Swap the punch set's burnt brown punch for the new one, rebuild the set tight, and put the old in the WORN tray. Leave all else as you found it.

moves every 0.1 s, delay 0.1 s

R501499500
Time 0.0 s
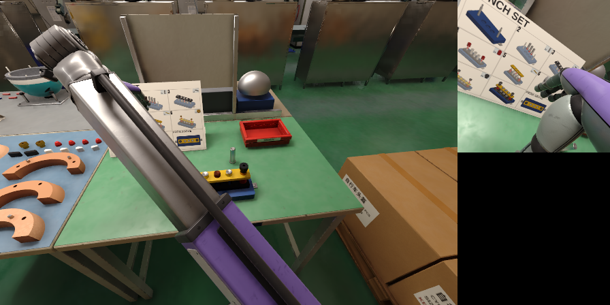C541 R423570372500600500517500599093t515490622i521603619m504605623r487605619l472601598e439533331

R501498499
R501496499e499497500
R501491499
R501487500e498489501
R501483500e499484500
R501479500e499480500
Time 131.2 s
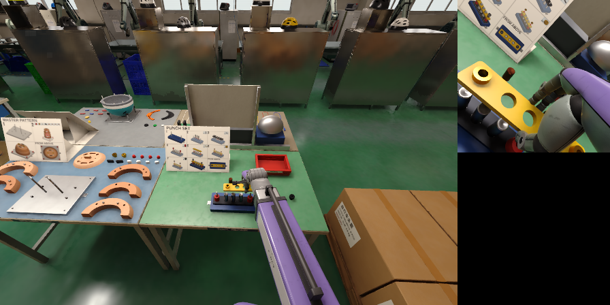C541 R519687397497600500492500600039t515518622i521572623m504571623r488569620l472567607e531634345

R474505495
R485507497
R494508498
R499506499
hold
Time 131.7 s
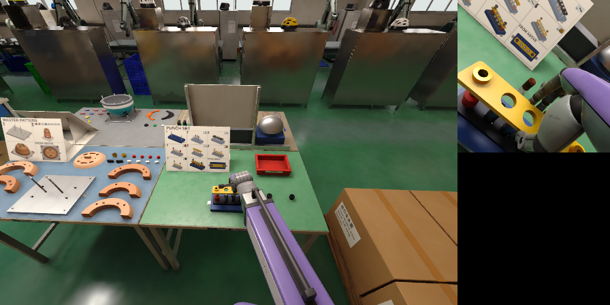C541 R507691395497600500493500600039t515518622i521572623m504571623r488569620l472567607e521637343

hold
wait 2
R501500500
R501501500500501500500
R500503500
R500504499
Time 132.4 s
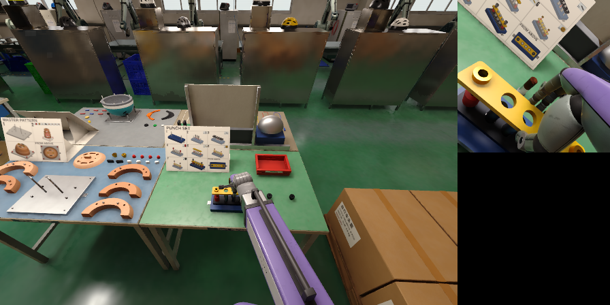C541 R507692395496600500493500600039t515518622i521572623m504571623r488569620l472567607e521638344

R501505499
R501504499
R501504500
R500504500
R501504499
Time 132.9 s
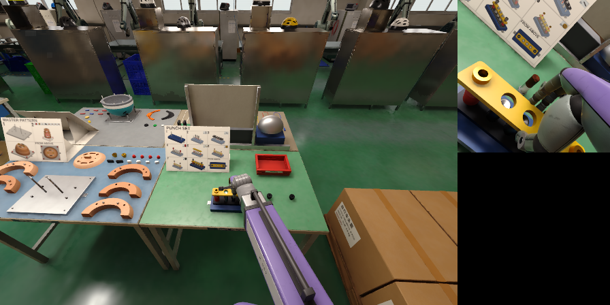C541 R507695395497600500493500600039t515518622i521572623m504571623r488569620l472567607e521641344

R501504499
R501504499
R501504499
R501502499
hold
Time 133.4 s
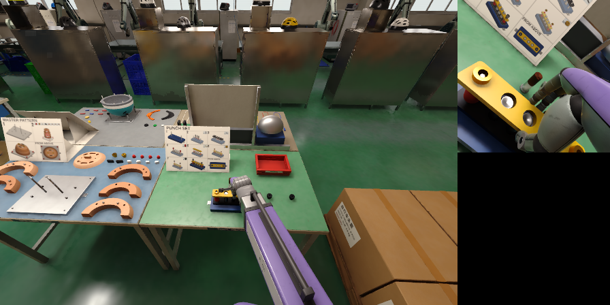C541 R507698395497600500493500600039t515518622i521572623m504571623r488569620l472567607e521643344

hold
Rm501493498r499496499
hold
R500500499
R500503499
R501506499
R501507499
R501507499
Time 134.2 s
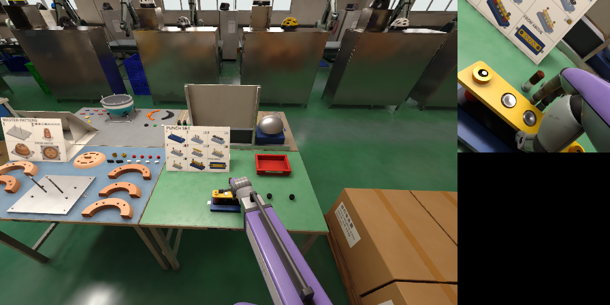C541 R507699395497600500493500600039t515518622i521572623m504571623r487569620l472567607e521644344

R501505499
R501504499t501513497i499493499m500497499r500498500
R501502499t499500500i500499500m500499500r501500500
R501501499t500499500i500501500m500501500r500501500l500501500
hold
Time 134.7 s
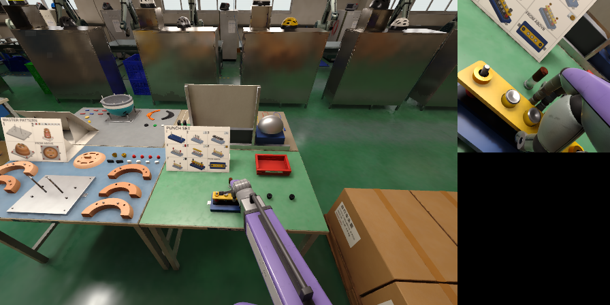C541 R507703395497600500493500600042t515516622i521573623m504572623r487570620l472567607e521647344

Rt500499500i500501500m500501500r500501500l500502500
Ri500501500m500501500r500501500l500502500
Rt500496500i500505500m500506500r500505500l500505500
Rt500494500i500509500m500510500r500512500l500511499
Rt500494500i500509500m500511500r500514500l500515498
Rt500497500i500506500l500511498
R500498500l500506499
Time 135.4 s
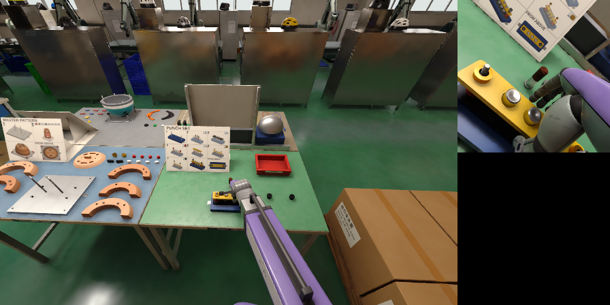C541 R507703395497600500493500600059t515509622i521583623m504583623r487583620l472582606e521647344

R500492500t500501500r501501500l500503499
R501485500
R504474499500498500500
R510468500500494500500
R520469503500487500500
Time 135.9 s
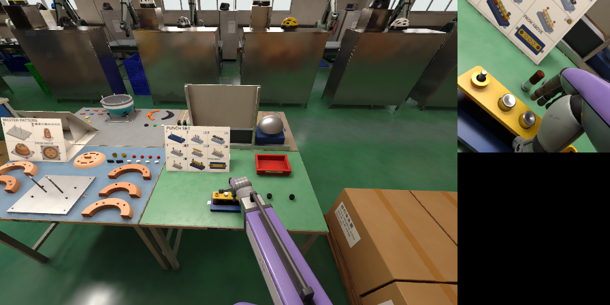C541 R507698395497600500493500600060t515510622i521585623m504585623r488586620l472586605e521643344

R532478505500479499500t500503500i500499500m500498500r500499500l500498501
R544492507500470499500t500506500i500495500m500495500r500496500l500496501
R552503508500464499500i500492500r500492500l500496501
R555512509501460500500t500503500i500496500m500495500r500496500l500496501
R556518509501457500500i500496500m500495500r500496500
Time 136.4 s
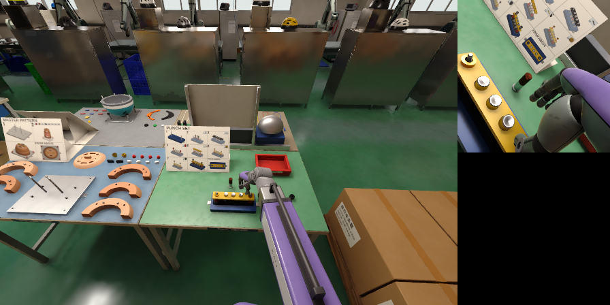C541 R522690398498600498457501590051t515515622i521580623m504581623r488582620l472583606e540636350

R555522509501457500500i500497500m500495500r500496500l500498501
R554525509500459500500t499502500l500496501
R552526508500464499500t499503500i500498500
R548525507500471499500t500504500
R538521505500480499500t500503499i500497500m500499500
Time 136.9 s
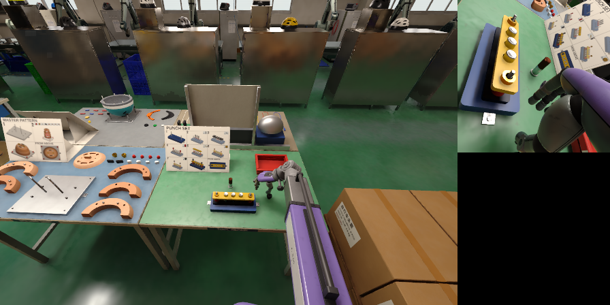C541 R548700402499600500410499544043t515517622i521576623m504575623r488576620l472578607e570646369

R527515504500488499500t501511497i500493499m500497499
R514508502500494499500t500501500i500501500m499500500
Ri500503500m500501500
hold
hold
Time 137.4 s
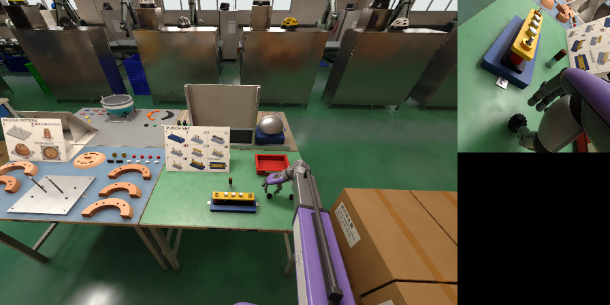C541 R559707404500600500403500525037t515522622i521574623m504574623r488576620l472577607e581651377

R500500499
R500508499
R500517500
R500521500
R500519500t500502500i500498500m500499500r500497500l500498500
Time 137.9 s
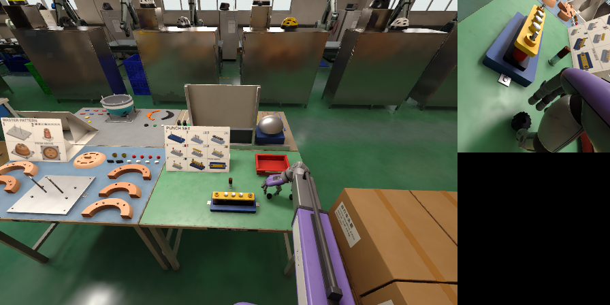C541 R559711404500600500403500525040t515521622i521575623m504575623r488576620l472577607e581654377

R500514499t500505500i500495500m500495500r500494500l500494500
R500510499t500509500i500492500m500492500r500491500l500491500
R501504499t500510500i500490500m500490500l500492500
R501501499t500503499i500498500m499500500r500495500l500496500
Rt501508497i500496499m500499499r500496500l500497500
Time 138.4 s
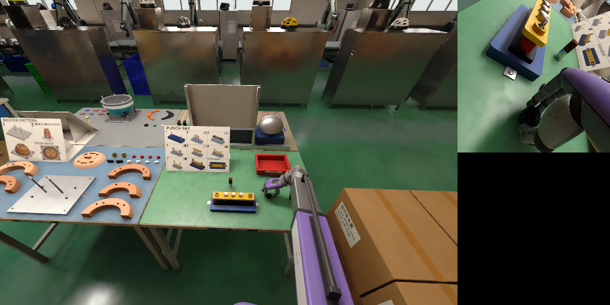C541 R559717404500600500403500525024t515528622i521568623m504567623r488567620l472568607e581660378

Rt502515495i500492498m500498499
Rt502517495i499490498m500496499
Ri499489498m500495499l500499500
Ri499488497m500494498r500499500l500498500
R500496500i500486497r500498500
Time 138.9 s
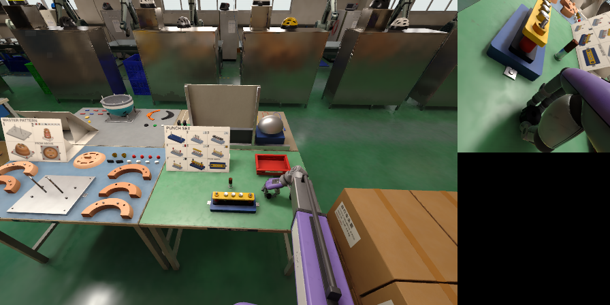C541 R559717404500600500403500525022t515531621i521569623m504568623r488563620l472565607e581660378

R500490499t501515495
R497480499500497500500
R490469498500494500500
R479462496500489500500
R467460495500483500500
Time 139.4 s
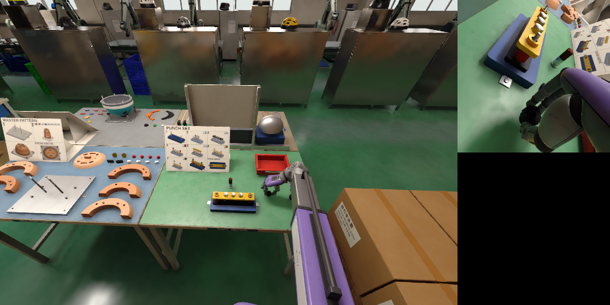C541 R557709404500600500402500520022t515531622i522568623m504567622r488562620l472564607e580655378

R457464493500476501500
R451469493500471501500
R449473493499468500500
R447476493499466500500
R446479493499465500500
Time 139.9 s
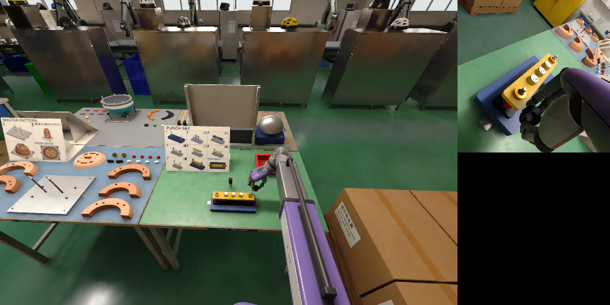C541 R535694401501600500403501477022t515531622i522568623m504567622r488562620l472564607e562641385

R445482492500466501500
R444483492500466501500
R444484492499466501500
R444487493499467500500
R444489493500469500500
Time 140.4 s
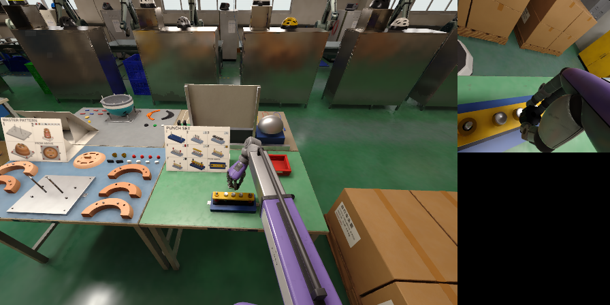C541 R509686398500600500430500429022t515531622i522568623m504567622r488562620l472564607e532634395

R445494493500472501500
R451500493499478501500
R464508494499485500500
R478515496500491500500
R491514498
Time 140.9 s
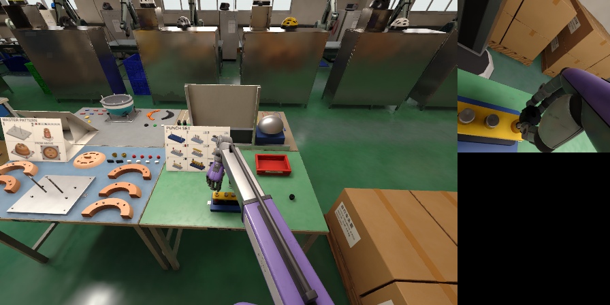C541 R487686395501600500461500408022t515531622i522568623m504567622r488562620l472564607e502633398

R498507499
R500501499
hold
Rt503515495i498487497m501495499
R501499499
R501501500
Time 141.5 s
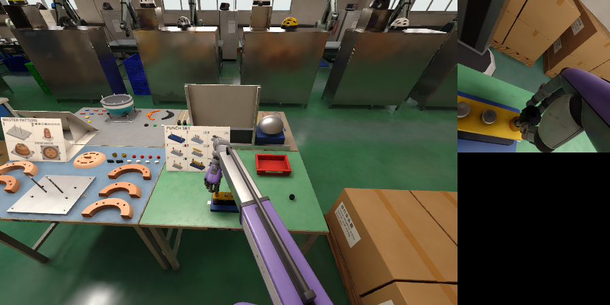C541 R485689395500600500463500407022t515531622i521568623m504567622r488562620l472564607e499637398

R501502501
R500503501
R500504500
R500504499
R501504499
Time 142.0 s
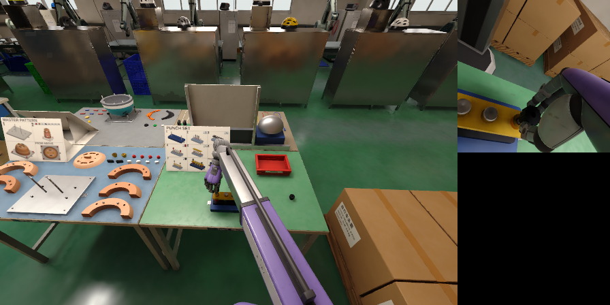C541 R485691396500600500463500407022t516530622i520568623m504566623r488562620l472564607e499639399

R501504499
R501503499
R501501499
Rt500515494i500487497
hold
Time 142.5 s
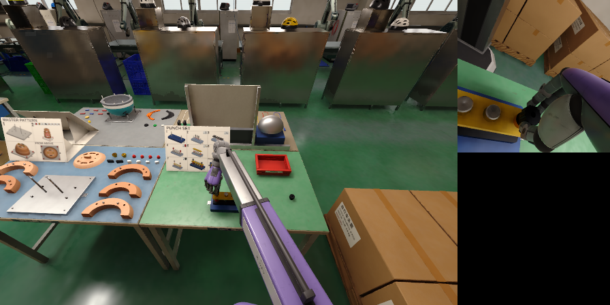C541 R485693396500600500463500407022t516530622i521568623m504566623r488562620l472564607e499640399

hold
R501499499500519500500
R501499499500539500500
R502499499501555500500
R502499499501561501500
R501499498501563501500
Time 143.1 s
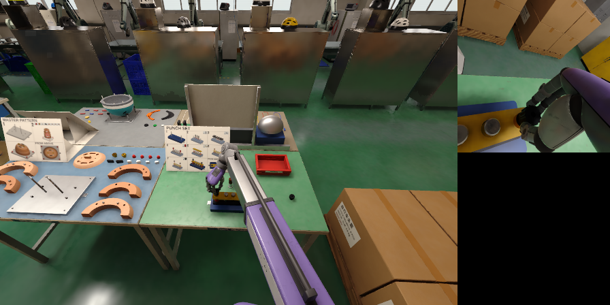C541 R485693396501600500416501445022t515530621i522567623m504566623r488562620l472564607e512640390

R501499498501563501500
R501499499501564500500
R501499499501564500500
R501499499501563500500
R501499498501562500500
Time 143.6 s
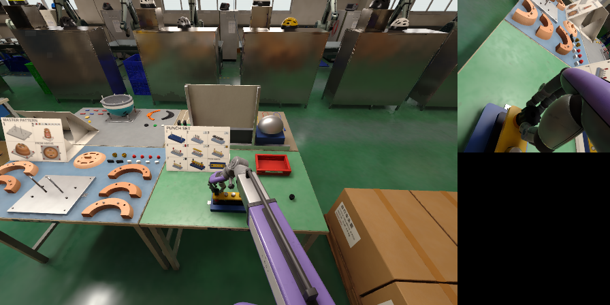C541 R485693395501600499411501545022t515530621i522567623m504566623r488562620l472564607e517639363

R501499498501560500500
R501499498502557500500
R501500499502556499500
R500500499501557499500
R500500499500558499500
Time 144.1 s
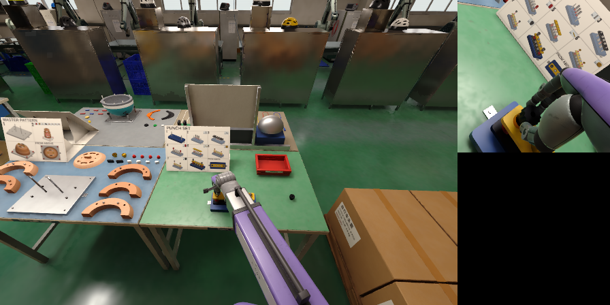C541 R485693395499600499476500597021t515530621i522567623m504566623r488562620l472564607e507639347

R500500499500561499500
R501499500500563499500
R501499500500564498500
R501500500500564498500t502515495m500495498
R501500500499564498500
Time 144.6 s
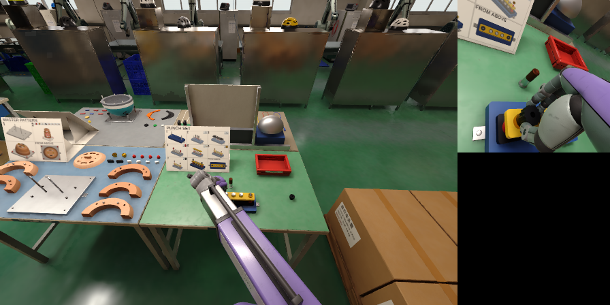C541 R484693395499600501569500572021t515530621i522567623m504566623r488562620l472564607e484639349

R501499500499564499500
R501499500498564500500
R501500500498557500500t501508498i499494499m500498499
R501500500498546499500t501500500i501500500m501500500
R501499499498521499500t501500500i500501500m500501500r500501500l500501500
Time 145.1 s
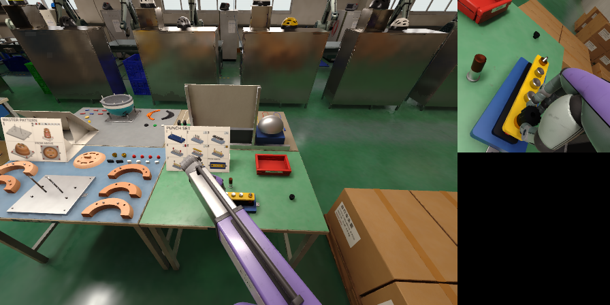C541 R484693396499600502598501481022t514529621i521567623m504566622r488562620l472564607e470640372

R500499499498490500500t501499500i500501500
R500499499498463500500i500501500m500501500r500502500l500502500
R500500499499447500500t500499500i500501500m500501500r500502500l500502500
R500499499500439500500t500495500i500505500m500505500r500506500l500506500
R499499498500437500500t500493500i499507500m500508500r500510500l501508500
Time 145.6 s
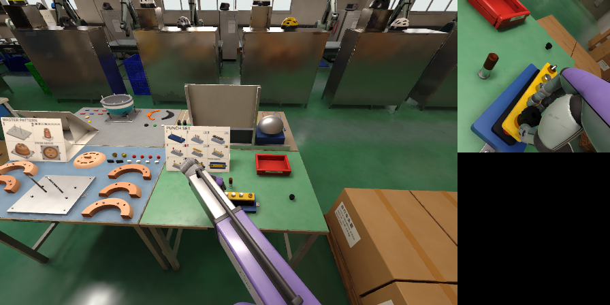C541 R484694396500600500598500518027t515528622i522570623m504569623r488564620l472566607e470640369

R500499498501437500500i499505500m500507500r500511500l501507500
R501499498501437500500t500496500m500503500l500507500
R501499498501436500500l500504500
R501499497501436501500
R501499497501437501500l500501500
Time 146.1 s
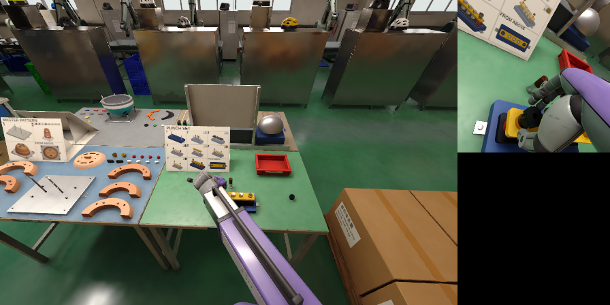C541 R484694395501600499534501594040t515521622i521575623m504575623r488576620l473577607e487640348

R502498498501440501500
R502498499500442501500
R503499500500442501500
R503499500500442502500
R502499500500440502500
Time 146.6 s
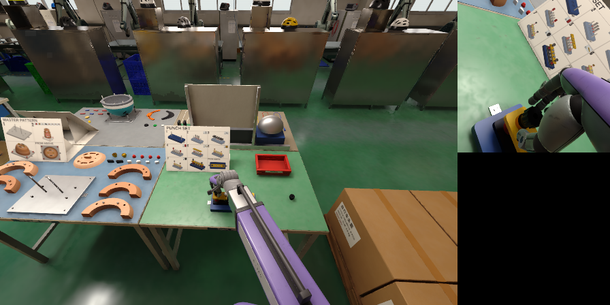C541 R484694395502600500441501581040t515520622i521575623m504575623r488576620l473577607e509639350

R501498500499438502500
R501498500499436502500
R502498500499435501500
R502498500499435501500
R502498500498436501500
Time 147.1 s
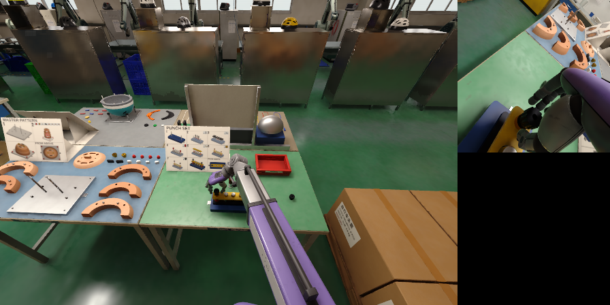C541 R484694395501600501400501492040t515520622i521575623m504575623r488576620l473577607e517640373

R502498500498437500500
R502498501498439500500t500502500i500497500m500498500r500497499l500497500
R501498501498446500500t500505500i500493500m500495500r500493499l500494501
R501498501498457500500t500508500i500490500m500492500r500490500l500491500
R501498499499475500500t500510500i500494500m500490500r500490500l500493500
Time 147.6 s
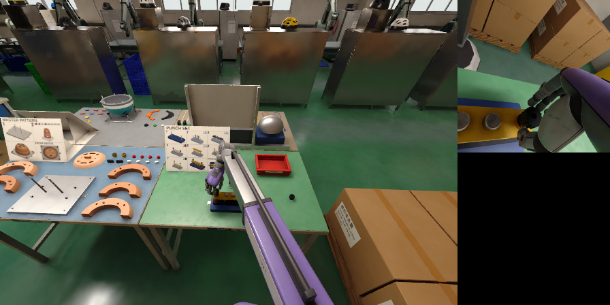C541 R485694395500600501454500411030t515525622i521569623m504571623r488569619l472572608e502640397

R501498499t500503500i500494499m500496500r500496500
Rt500498500i500498500m500495500r500497500l500496500
Rt500504498i500496499m500500499r500496500l500494500
Rt501512496i500493499m500498499l500495500
R501499499500512500500t501517495i500491498m500497498
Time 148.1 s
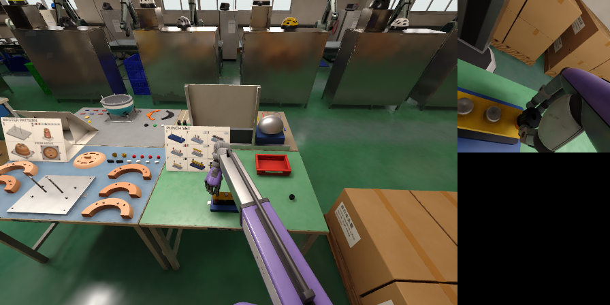C541 R485694395500600500463500407024t515527622i521565623m504566623r488562619l472564608e500640398

R500499499500530500500t501512497i500493499m500497499
R500499498500548500500i499492498
R500499498500558500500m500496499
R499499498500562501500t501512496i499491498
R499499499501563501500t501514496i499490498m501495499
